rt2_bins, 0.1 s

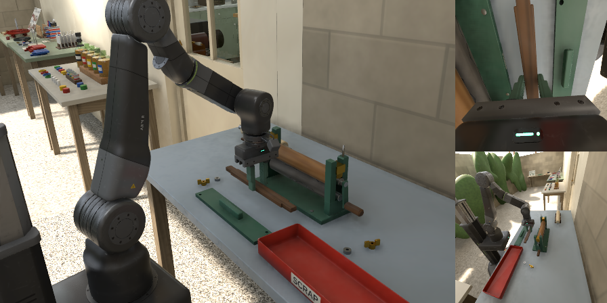R 472 -40 66, 0 0 -100, -99 16 0, 27. Base. Camera -256 -797 619, 59 71 -40, 75 -66 -6

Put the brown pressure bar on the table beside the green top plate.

0 127 128 117 128 128 128 255 128 128 128
